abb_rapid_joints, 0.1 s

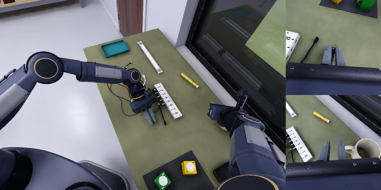R joints 50 30 13 90 44 25 85, 559 -489 156, 73 13 -67, 18 -98 0, 17. L joints -21 86 17 51 15 60 75, 455 -254 34, -43 -62 -66, -82 57 0, 9. Torso joints 522. Camera 164 -292 702, 52 16 -84, 33 -94 3
T_ROB_R: MoveAbsJ [49.6,30.1,12.9,90.0,44.4,25.0,85.1], vmax, fine, tool0;
T_ROB_R: g_MoveTo 17.0;
T_ROB_L: MoveAbsJ [-21.2,86.0,17.1,50.6,15.1,59.7,75.2], vmax, fine, tool0;
T_ROB_L: g_MoveTo 9.0;
Set_torso [522.0];

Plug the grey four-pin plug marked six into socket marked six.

T_ROB_R: MoveAbsJ [49.6,30.2,12.9,90.0,44.4,24.9,85.0], vmax, fine, tool0;
T_ROB_L: MoveAbsJ [-18.7,80.3,18.8,62.3,18.4,43.4,80.9], vmax, fine, tool0;
T_ROB_L: g_MoveTo 4.3;
